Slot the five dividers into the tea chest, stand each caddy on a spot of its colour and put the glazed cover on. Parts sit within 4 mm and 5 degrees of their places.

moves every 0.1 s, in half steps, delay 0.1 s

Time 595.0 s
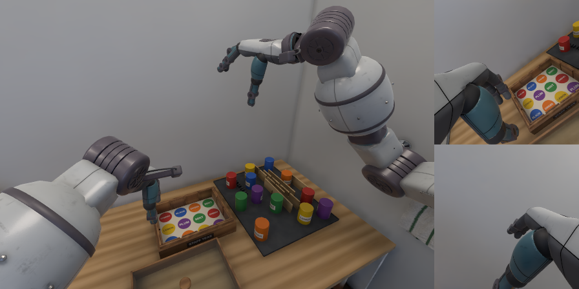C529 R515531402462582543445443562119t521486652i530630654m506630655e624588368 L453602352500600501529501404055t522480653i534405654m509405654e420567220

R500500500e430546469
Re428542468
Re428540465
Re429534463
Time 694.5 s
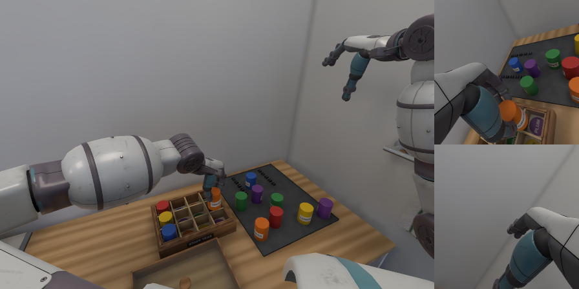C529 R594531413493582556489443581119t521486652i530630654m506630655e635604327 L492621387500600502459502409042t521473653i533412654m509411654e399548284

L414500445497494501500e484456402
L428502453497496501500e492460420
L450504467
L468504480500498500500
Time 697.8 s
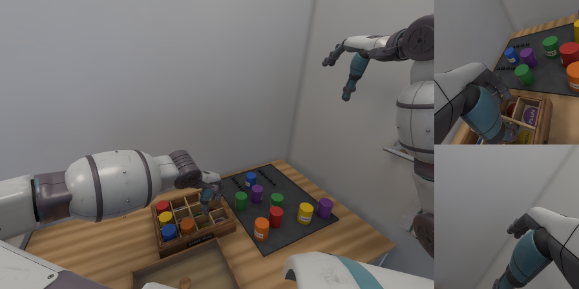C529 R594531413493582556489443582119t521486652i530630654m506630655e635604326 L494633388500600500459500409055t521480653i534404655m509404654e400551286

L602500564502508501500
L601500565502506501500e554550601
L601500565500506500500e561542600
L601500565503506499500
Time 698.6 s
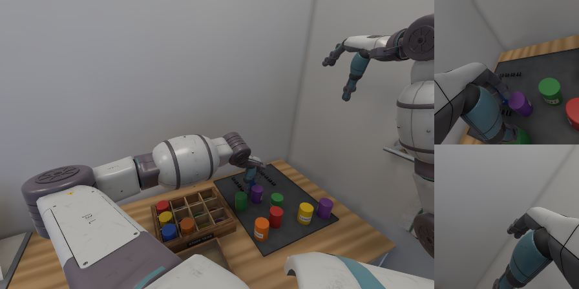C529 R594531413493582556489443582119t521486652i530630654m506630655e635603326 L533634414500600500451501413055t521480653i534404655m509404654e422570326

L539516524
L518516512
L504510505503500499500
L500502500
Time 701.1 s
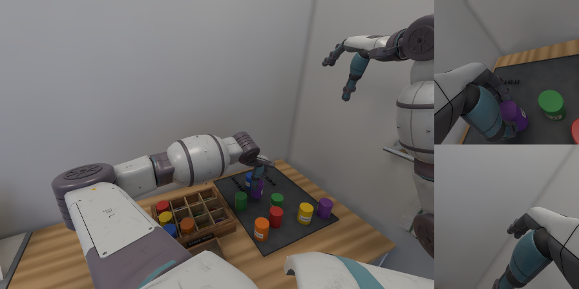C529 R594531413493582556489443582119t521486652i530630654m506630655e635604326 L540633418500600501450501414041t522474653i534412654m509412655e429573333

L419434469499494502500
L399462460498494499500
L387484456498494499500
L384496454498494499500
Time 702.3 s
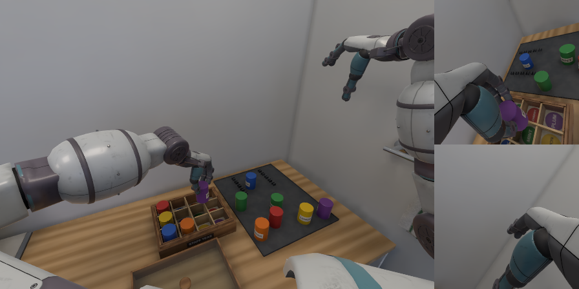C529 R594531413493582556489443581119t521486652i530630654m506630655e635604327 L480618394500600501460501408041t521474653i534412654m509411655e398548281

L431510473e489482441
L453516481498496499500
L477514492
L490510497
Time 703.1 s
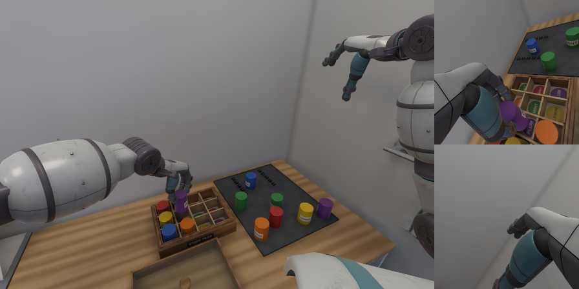C529 R594531413493582556489443582119t521486652i530630654m506630655e635604326 L464621387500600501463500407041t520474653i534412654m509411655e396543267

L501544503
L501566503t502484497
L499572502502500501500t501488498i499506499m500506498
L499570497t500496500i500502500m500502500
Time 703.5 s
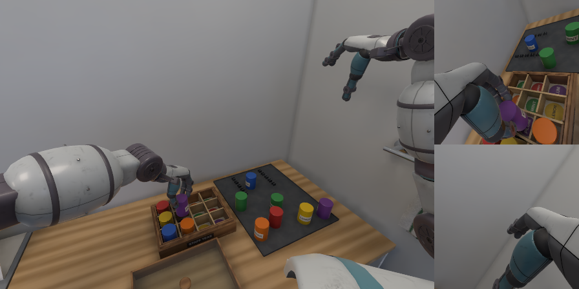C529 R594531412493582556489443581119t521486652i530630654m506630655e635604326 L464629387500600500463500407041t520474653i534412654m509411655e396544270

L499560497t499500500i500499500m500499500
L501542498t500501500
L500528500i500499500m500499500
L500514500t500501500i500499500m500499500
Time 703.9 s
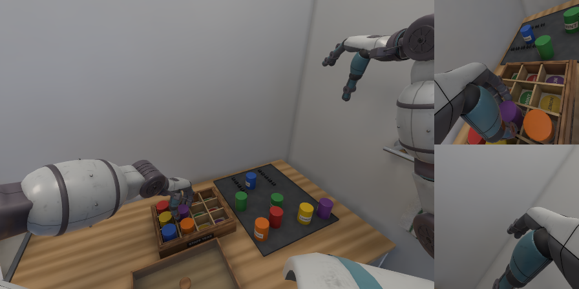C529 R594531413493582556489443582119t521486652i530630654m506630655e635604326 L464641387499600501463501407045t520476653i534411655m509410655e397545273

Lt500502500i500497500m500497500
Lt500505500i500494500m500494500
Lt501504500m500496500
Lt501502500
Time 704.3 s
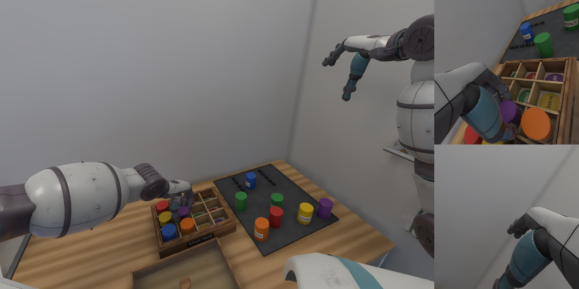C529 R594531413493582556489443581119t521486652i530630654m506630655e635604326 L464643387499600501463501407051t520478653i534407655m509406655e397545274

L500490500
L500472500
L504458505i500499500m500499500e496500486
L513458510
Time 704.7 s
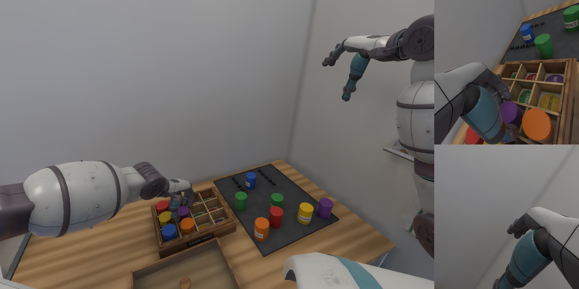C529 R594531413493582556489443582119t521486652i530630654m506630655e635604326 L464641387499600501463501407055t521480653i534404655m509404655e397545273

L531468522500502500500
L555480542500504500500m500500499
L575492558498504499500
L588498568500504500500
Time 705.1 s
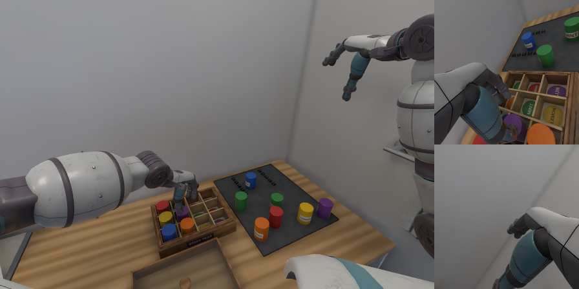C529 R594531412493582557489443581119t521486652i530630654m506630655e635604326 L469634391499600501462501407056t521480653i534404655m509404655e397547277

L593500568500504500500
L594500566500506500500
L593500568502506501500
L593500568502506501500
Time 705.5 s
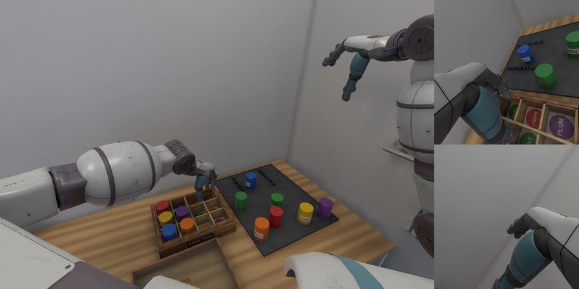C529 R594531413493582556489443582119t521486652i530630654m506630655e635604326 L487633405500600500459500409056t521480653i534404655m509404654e403556296

L593500568e552538591
L593498568501504498500e558532589
L593498568503504499500e561526587
L593500568502506501500
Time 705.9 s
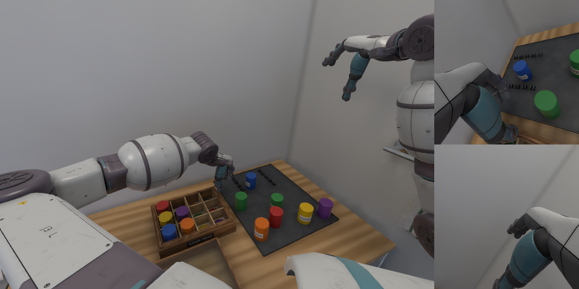C529 R594531413493582556489443582119t521486652i530630654m506630655e635603326 L506633419500600500456500410056t521480653i534404655m509404654e413564315

L591502567502506501500
L591500567
L585502561501504498500
L575504554
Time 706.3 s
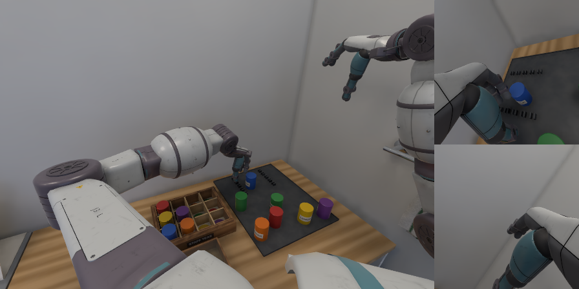C529 R594531413493582556489443582119t521486652i530630654m506630655e635603326 L524633433500600501453500412056t521480653i534404655m509404654e427570332

L557510541502504501500e553508545
L536514527e535506528
L516514513
L505510503
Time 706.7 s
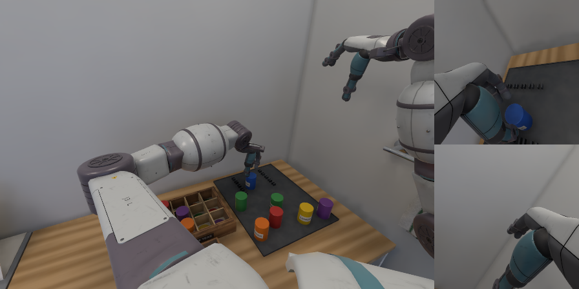C529 R594531413493582556489443582119t521486652i530630654m506630655e635604326 L536635442500600500451500413056t521480653i534404655m509404654e439572342

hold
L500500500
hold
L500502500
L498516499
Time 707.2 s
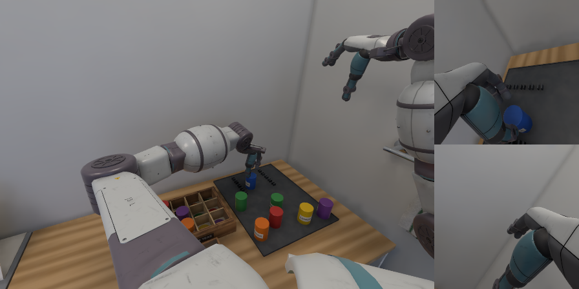C529 R594531412493582556489443581119t521486652i530630654m506630655e635604326 L537636442500600501451501413056t521480653i534404655m509404654e439573342

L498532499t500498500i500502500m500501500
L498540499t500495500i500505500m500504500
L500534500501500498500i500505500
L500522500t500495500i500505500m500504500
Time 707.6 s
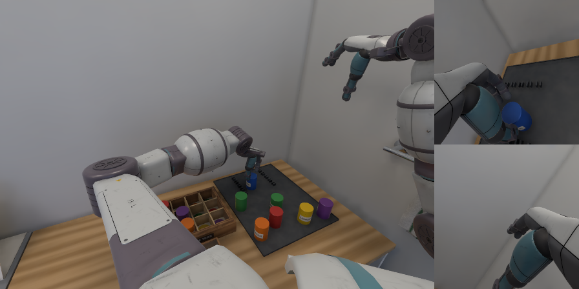C529 R594531412493582556489443582119t521486652i530630654m506630655e635604326 L536641442500600501451501413052t521478653i534406655m509405654e440575342

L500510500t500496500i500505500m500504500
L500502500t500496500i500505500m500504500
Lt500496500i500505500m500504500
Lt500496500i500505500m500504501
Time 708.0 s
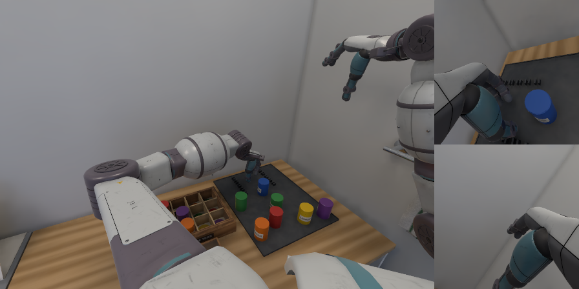C529 R594531412493582556489443581119t521486652i530630654m506630655e635604326 L536644442501600501451501413039t521472653i534413655m509411654e440576342

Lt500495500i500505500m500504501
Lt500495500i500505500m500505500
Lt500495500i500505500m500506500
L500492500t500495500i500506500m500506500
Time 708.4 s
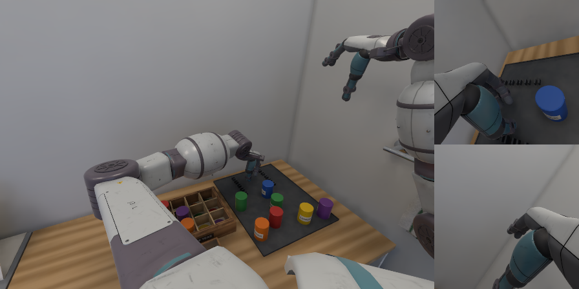C529 R594531413493582556489443582119t521486652i530630654m506630655e635604326 L536644442500600501451501413029t521467653i534419655m509416655e440576342

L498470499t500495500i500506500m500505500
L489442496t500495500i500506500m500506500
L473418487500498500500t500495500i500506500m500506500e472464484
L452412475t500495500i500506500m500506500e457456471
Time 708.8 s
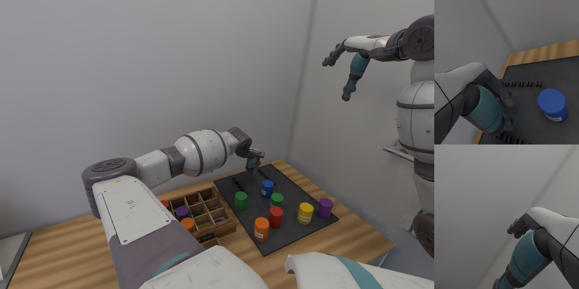C529 R594531413493582556489443582119t521486652i530630654m506630655e635604326 L536639442500600502451502413016t521461654i534426655m509423655e438575341

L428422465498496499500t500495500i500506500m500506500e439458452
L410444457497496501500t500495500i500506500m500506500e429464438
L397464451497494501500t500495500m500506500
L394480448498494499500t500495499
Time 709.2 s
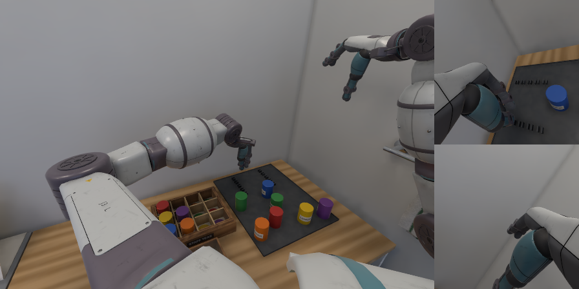C529 R594531412493582556489443581119t521486652i530630654m506630655e635604326 L523624435500600502453502412002t522455654i534434655m509431655e427567332

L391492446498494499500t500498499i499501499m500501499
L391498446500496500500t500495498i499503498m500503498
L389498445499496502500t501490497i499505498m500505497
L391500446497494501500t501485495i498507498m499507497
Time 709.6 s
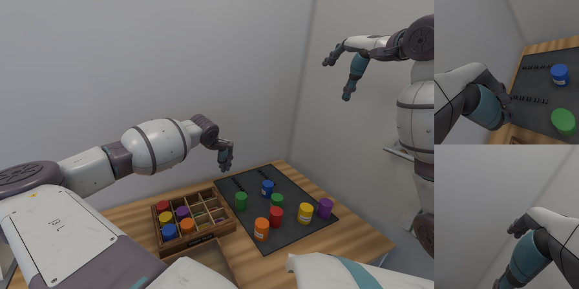C529 R594531413493582556489443581119t521486652i530630654m506630655e635604326 L502621424500600502456502410000t522451653i533436654m509435654e413561315

L391498446498494499500t501491497i499505498m500504498
L391500446498494499500t500499500i499501499m500500501
L391500446t500501500m500499500
L398500450499496502500i500501500
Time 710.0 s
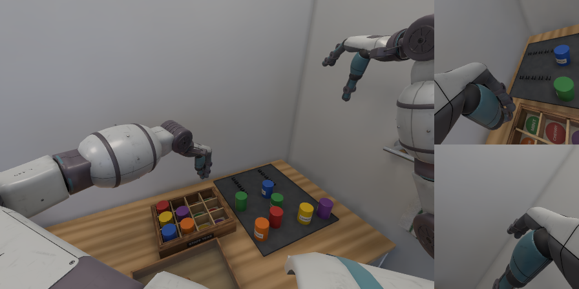C529 R594531413493582556489443581119t521486652i530630654m506630655e635604326 L480621413500600502460502408000t522449652i534437654m509437654e403555296

L408500456499496502500t500499500
L426502464498496499500e481482436
L447506475498496499500e489488457
L469506485e492494473
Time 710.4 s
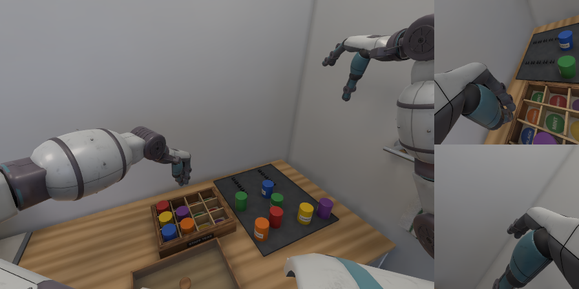C529 R594531412493582556489443581119t521486652i530630654m506630655e635604326 L462621404500600501462501407000t521450653i534437655m509436653e398548280

L485506494
L496498500
hold
hold
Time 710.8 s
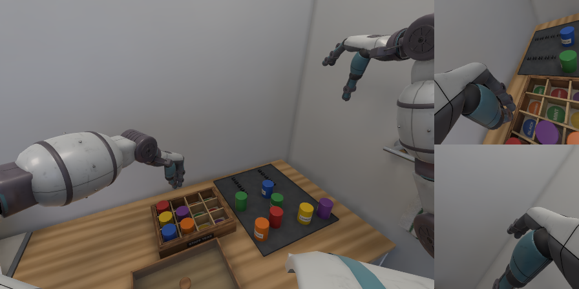C529 R594531412493582556489443581119t521486652i530630654m506630655e635603326 L457622402500600501463501407000t521450653i534436655m509436654e397548277

L524502506500502500500
L549506511i499501499
L581510520500504500500t500507501i501493501m501493502
L598514525500506500500t500520501i502480501m501482501
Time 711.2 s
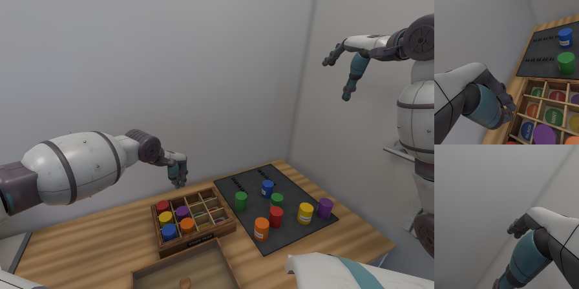C529 R594531412493582556489443581119t521486652i530630654m506630655e635603326 L462622403500600501462501407000t521450653i534437654m509436654e398549280

L612514528500508500500t500528500i501472501m500477500
L614514529500506500500t500523500i499481500m500476500
L617512529500506500500i498486499
L617516529500506500500i499493499m500492500
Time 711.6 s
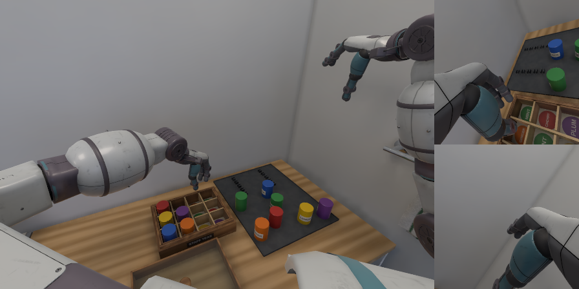C529 R594531413493582556489443582119t521486652i530630654m506630655e635603326 L482624408500600501459501409044t521475653i535411655m509411654e402554294

L617514529502506501500
L615514528502506501500
L615514528500508500500e554534583
L617514529501508498500e561528584
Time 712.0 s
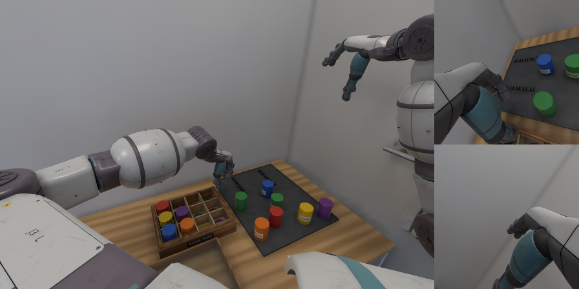C529 R594531413493582556489443582119t521486652i530630654m506630655e635603326 L505627414500600501455501411056t521480654i534404654m509404654e411562312

L617514529501506498500
L617514529502506501500
L615516528502506501500
L612516528503506499500
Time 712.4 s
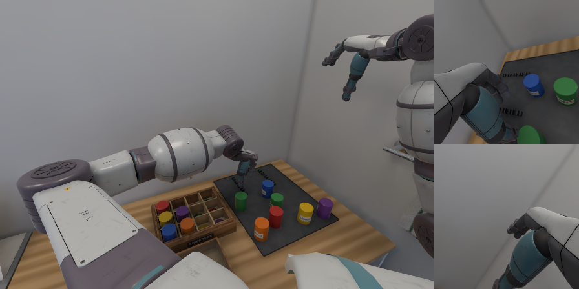C529 R594531413493582556489443582119t521486652i530630654m506630655e635603326 L529630420500600500451500413056t521480654i534404654m509404654e424568328

L599518523501506498500e568524559
L583518519e561514550
L557518513500504500500e543512533
L536518509e528512520
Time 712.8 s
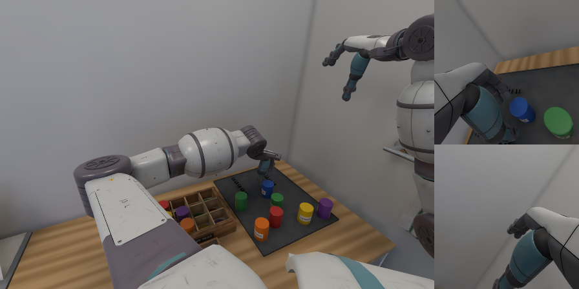C529 R594531413493582556489443582119t521486652i530630654m506630655e635603326 L549634426500600500448500415056t521480654i534404654m509404654e438573341

hold
L503504502
L500500500
hold
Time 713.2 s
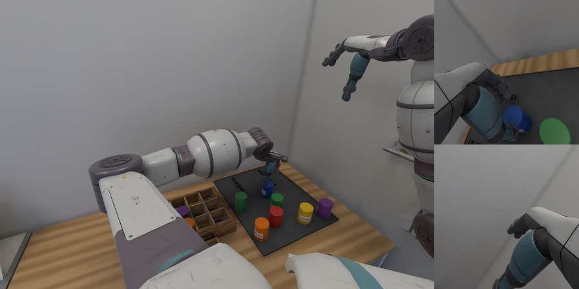C529 R594531413493582556489443582119t521486652i530630654m506630655e635604327 L553636427500600500447500415056t521480654i534404654m509404654e442574344

hold
hold
L497518501
L496534500t500495500i500502500m500502500
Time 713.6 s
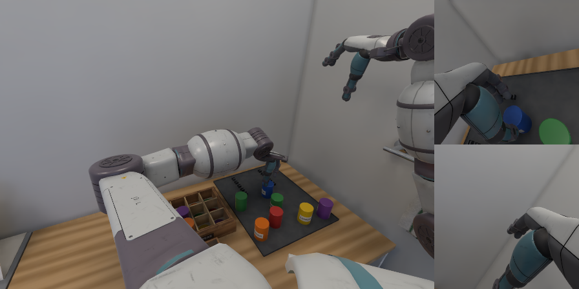C529 R594531413493582556489443582119t521486652i530630654m506630655e635604327 L554636427500600501447501415056t521480654i534404654m509404654e442574344

L497542498t500492500i500505500m500505500
L500532500m500505500
L502520501t500495500i500505500m500505500
L500510500t500500499i500505500m500505500
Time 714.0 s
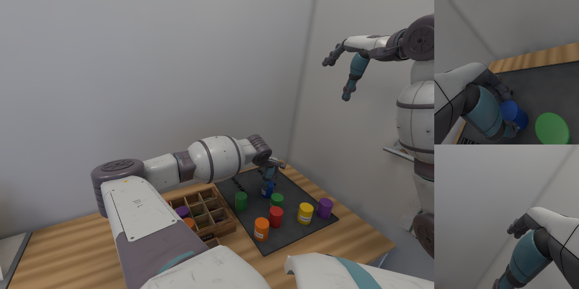C529 R594531413493582556489443582119t521486652i530630654m506630655e635604327 L553644427500600500447500415045t521474654i534408654m509408654e442577343

Lt500499499i500499500m500501500
Lt501492498i500501499m500502499
L500502500t501485498i499504499m500504498
Lt501483497i499508499m500507498
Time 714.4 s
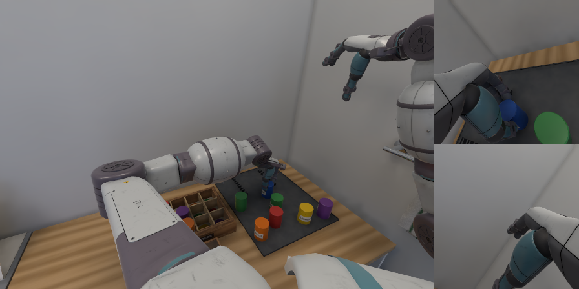C529 R594531412493582556489443581119t521486652i530630654m506630655e635604327 L553644427500600501447501415043t522473653i534409654m509409654e442578343

hold
Lm499508498
L500500500
L500488500
L497466501
L488438498
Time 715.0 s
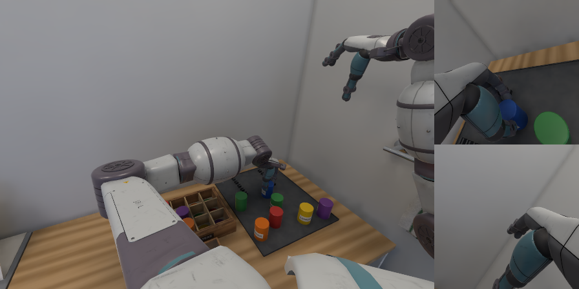C529 R594531413493582556489443582119t521486652i530630654m506630655e635604327 L553644427500600501447501415041t521472653i534410654m508410654e442578343

L470416492502498501500e471460486
L444412485500496500500e456452473
L421422481500494500500
L401446477498494499500
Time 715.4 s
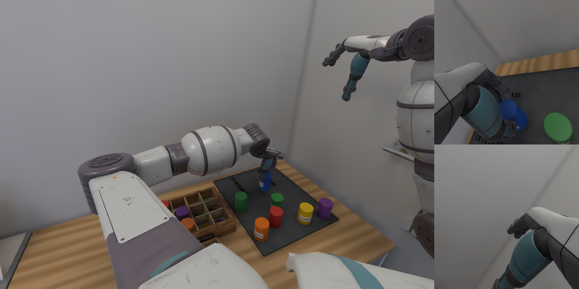C529 R594531413493582556489443581119t521486652i530630654m506630655e635603326 L548629425500600502448501415041t521472653i534410654m508410654e437571340

L388466474500494500500
L383482471500494500500
L384492470498494499500
L383496471497494501500
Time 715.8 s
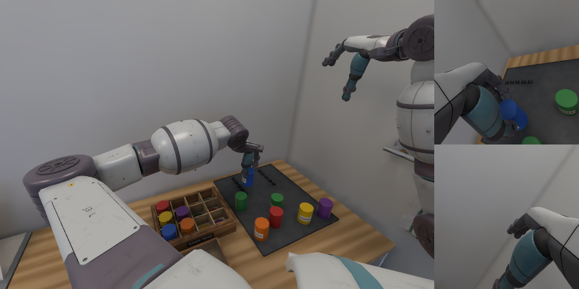C529 R594531413493582556489443581119t521486652i530630654m506630655e635604326 L527621420500600502451502413041t521472653i534410654m508410654e422565326

L383500471497494501500
L385498472500494500500
L385498472500494500500
L383498471499492502500
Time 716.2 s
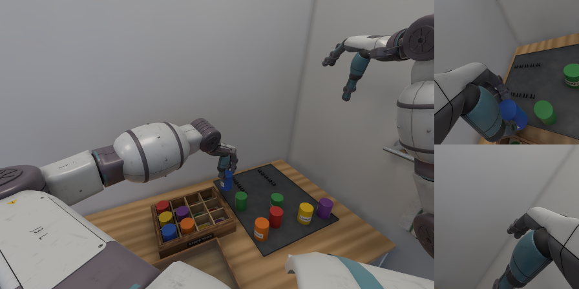C529 R594531413493582556489443581119t521486652i530630654m506630655e635604326 L504621414500600502455501411041t521472653i534410654m508410654e410560309

L383498471499492502500
L384500470500494500500
L384500470498494499500
L391500474498494499500e475474426
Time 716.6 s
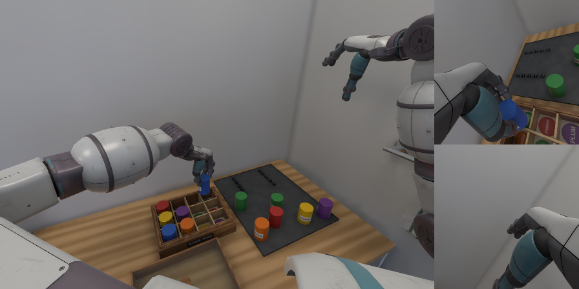C529 R594531413493582556489443581119t521486652i530630654m506630655e635604326 L480620408500600502459502409041t521472653i534410654m508410654e402553292

L405500477499494502500e481484439
L427502482499496502500
L450504488
L470508492
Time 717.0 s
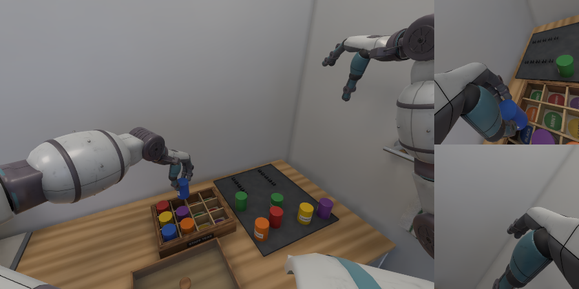C529 R594530412493582557489443581119t521486652i530630654m506630655e635603326 L461620403500600502463501407041t521472653i534410654m508410654e398549279

L488504498500498500500
hold
hold
L500498500
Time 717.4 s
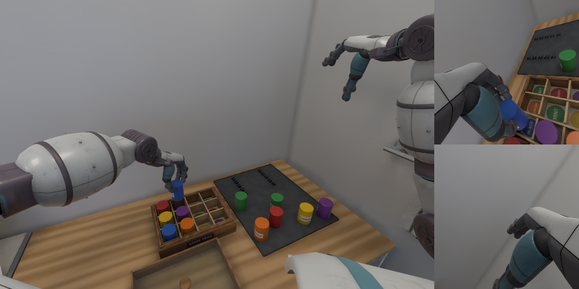C529 R594531413493582556489443582119t521486652i530630654m506630655e635604326 L457622401500600501464501407041t521472653i534410654m508410654e397548277

L500502500
L498520499
L497540498
L497560498499502497500
L500570500t500489498i499506499m501506499
